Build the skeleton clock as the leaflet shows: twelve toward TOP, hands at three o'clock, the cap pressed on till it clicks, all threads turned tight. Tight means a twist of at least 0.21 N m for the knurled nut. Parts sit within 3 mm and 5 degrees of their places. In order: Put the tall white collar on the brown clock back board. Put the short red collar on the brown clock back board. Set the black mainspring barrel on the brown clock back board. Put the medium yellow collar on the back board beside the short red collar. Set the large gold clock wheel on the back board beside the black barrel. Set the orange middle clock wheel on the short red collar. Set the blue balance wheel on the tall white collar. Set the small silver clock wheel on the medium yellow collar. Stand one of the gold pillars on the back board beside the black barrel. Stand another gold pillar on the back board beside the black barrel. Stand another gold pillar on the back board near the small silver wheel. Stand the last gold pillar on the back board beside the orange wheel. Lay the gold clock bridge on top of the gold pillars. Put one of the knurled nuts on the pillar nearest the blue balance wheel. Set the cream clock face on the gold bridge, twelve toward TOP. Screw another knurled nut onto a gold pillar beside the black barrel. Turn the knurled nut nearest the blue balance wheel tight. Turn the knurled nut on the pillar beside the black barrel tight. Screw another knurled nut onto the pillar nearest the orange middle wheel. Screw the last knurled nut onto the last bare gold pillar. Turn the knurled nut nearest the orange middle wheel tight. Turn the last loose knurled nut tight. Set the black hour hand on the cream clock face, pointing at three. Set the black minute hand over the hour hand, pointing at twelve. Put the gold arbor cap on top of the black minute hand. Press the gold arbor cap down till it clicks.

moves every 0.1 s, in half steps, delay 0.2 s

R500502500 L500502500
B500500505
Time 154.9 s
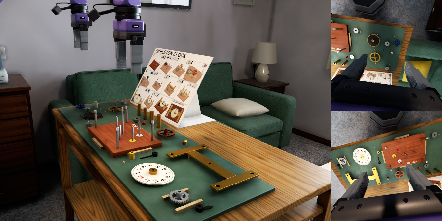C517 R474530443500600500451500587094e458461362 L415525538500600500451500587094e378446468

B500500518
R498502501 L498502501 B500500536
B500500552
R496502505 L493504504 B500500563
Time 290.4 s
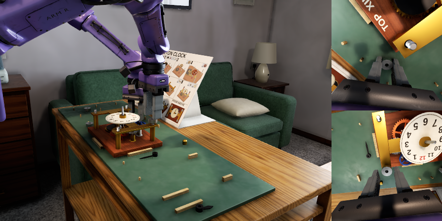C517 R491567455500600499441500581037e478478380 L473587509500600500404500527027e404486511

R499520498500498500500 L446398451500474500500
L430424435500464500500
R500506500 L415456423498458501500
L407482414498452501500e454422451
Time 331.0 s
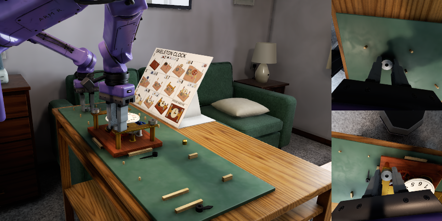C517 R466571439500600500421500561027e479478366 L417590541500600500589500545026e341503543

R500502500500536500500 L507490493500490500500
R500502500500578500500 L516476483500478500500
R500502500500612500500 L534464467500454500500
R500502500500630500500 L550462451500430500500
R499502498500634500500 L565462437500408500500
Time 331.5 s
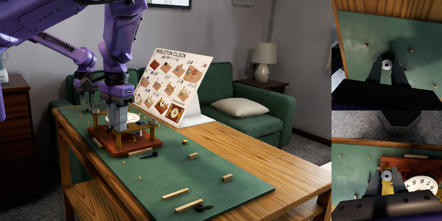C517 R466571439500600500438500578027e479478366 L419588540500600500586500551026e342501543

R499502498500638500500 L574462429500396500500e580450489
R501502497500638500500 L578462424500388500500e592450481
R501502497500638500500 L580460420500386500500e592446474
R501502497500638500500 L582460419500384500500e596442465
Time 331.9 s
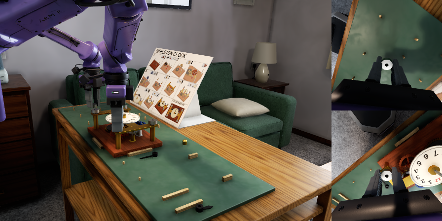C517 R466571439500600500508500600027e479479365 L429581530500600500551500586026e355493541

R501502497500638500500 L582460419500384500500e593440457
R501502497500638500500 L580460420500384500500e591438446
R501502497500638500500 L580462420499384498500e589440438
R500502496500638500500 L580462420499384498500e585444432
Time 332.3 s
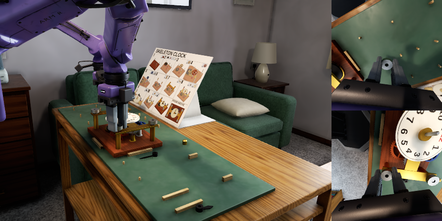C517 R466571439500600500576500565027e480479365 L443575517499600500488500599026e371484535

R500502496500638500500 L580462420499386498500e581448425
R500502496500638500500 L577468422500390500500e577456422
R498502497500638500500 L571476428502400499500e570464422
R498502497500638500500 L556490442502418499500
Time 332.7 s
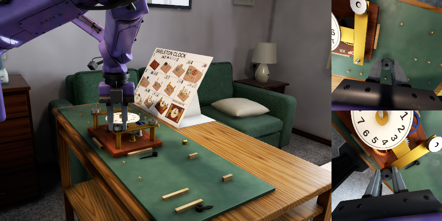C517 R467571439500600501600500493027e480480365 L456568505500600500430500572026e385476523

R498502497498638501500 L540502459501440497500
R498502497498638501500 L523508476499464498500
R498502497498640501500 L510506489
R496502498500640500500
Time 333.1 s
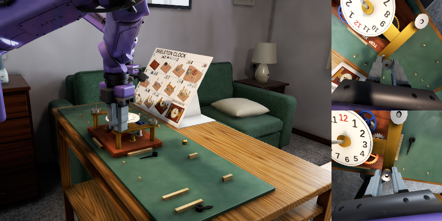C517 R467571439501600501573500432027e480481365 L464566496500600500407500537026e393473515

R496502498500638500500e499498498 L501502497500498500500
R496502498501638502500
R496502498501638502500
R496502498501638502500 L498500501
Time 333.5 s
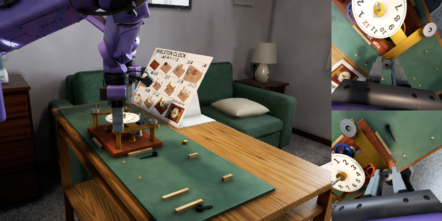C517 R467571439501600500494500400027e481482364 L466567495500600500405500530026e394473514

R496502498500634500500
R496502498500602500500
R497502499500562500500
hold
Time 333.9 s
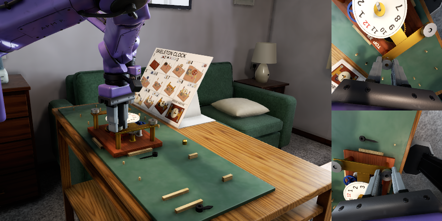C517 R467571439501600500427500432027e481483364 L466567495500600500404500530026e394473514

hold
hold
hold
R497502499500500500510
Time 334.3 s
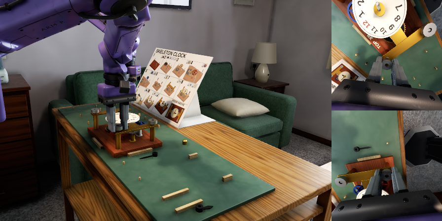C517 R467571439501600500416500446027e481483364 L466567495500600500404500530026e394473514

R497502499500500500509
hold
hold
R500502500500482500500 L500504500
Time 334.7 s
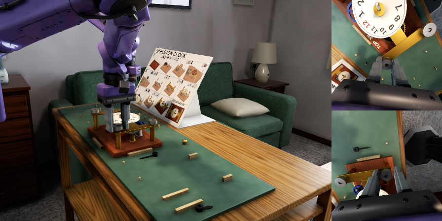C517 R466571439501600500416500446036e481483364 L466567495500600500404500530026e394473514

R500502500500442500500 L500506500
R500502500500400500500 L499508498500502500500
R500502500500372500500 L499510498
R500502500500362500500 L499512498
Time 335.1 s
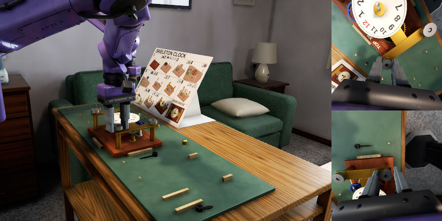C517 R466572439500600500431500427036e481483364 L466567495500600500405500530026e394473514

R500502500500358500500 L500512500
R500502500500358500500 L500510500
R500502500500356500500 L500510500
R500502500500356500500 L500510500
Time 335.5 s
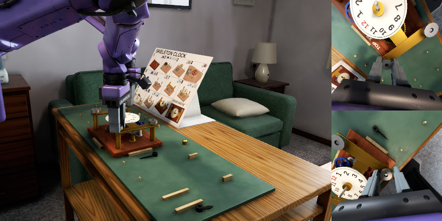C517 R467571439500600500503500400036e481482364 L466569495500600500405500530026e395474514

R500502500500356500500 L500510500
R500502500500358500500 L500510500
R500502500500358500500 L500510500
R500502500500358500500
